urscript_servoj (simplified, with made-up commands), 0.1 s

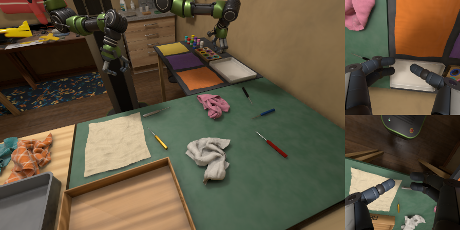R joints -47 12 87 -36 -110 -78, 422 66 196, -3 6 -100, -44 90 7, 28, tips 0 -23 129, 12 22 130, -12 22 130. L joints 50 30 61 -29 -113 -56, 390 656 198, 7 0 -100, -100 0 -7, 28, tips 0 23 129, 12 -22 131, -12 -22 131. Torso joints 802. Base. Camera 1210 126 600, -69 19 -70, 30 95 -4
right: servoj([-0.8146, 0.2130, 1.5231, -0.6226, -1.9138, -1.3690])
right: rq_move(199)
right: set_thumb([0.000, -0.023, 0.129])
right: set_index([0.012, 0.022, 0.130])
right: set_middle([-0.012, 0.022, 0.130])
left: servoj([0.8765, 0.5293, 1.0578, -0.5089, -1.9691, -0.9825])
left: rq_move(199)
left: set_thumb([0.000, 0.023, 0.129])
left: set_index([0.012, -0.022, 0.131])
left: set_middle([-0.012, -0.022, 0.131])
set_torso([0.802])
set_base([0.000, 0.000, 0.0000])

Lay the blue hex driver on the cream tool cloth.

right: servoj([-0.8167, 0.2143, 1.5213, -0.6238, -1.9149, -1.3676])
left: servoj([0.8785, 0.5302, 1.0557, -0.5075, -1.9668, -0.9833])
left: rq_move(198)
set_base([0.000, 0.000, -0.0487])
